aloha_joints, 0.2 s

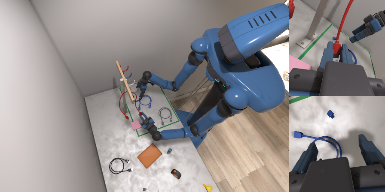R joints 11 8 122 3 -114 -10, 494 -281 93, 29 0 -96, 1 -100 0, 94. L joints -5 8 95 77 -73 -52, 541 -31 133, 26 -95 -14, -88 -30 37, 19. Torso joints 571. Camera 719 506 1312, -18 -50 -85, -96 27 4
[-0.083, 0.136, 1.659, 1.343, -1.266, -0.899, 0.20, 0.184, 0.144, 2.124, 0.058, -1.982, -0.168, 1.00, 0.571]

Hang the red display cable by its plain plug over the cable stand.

[-0.125, 0.168, 1.614, 1.291, -1.195, -0.943, 0.00, 0.184, 0.144, 2.125, 0.058, -1.982, -0.168, 1.00, 0.571]
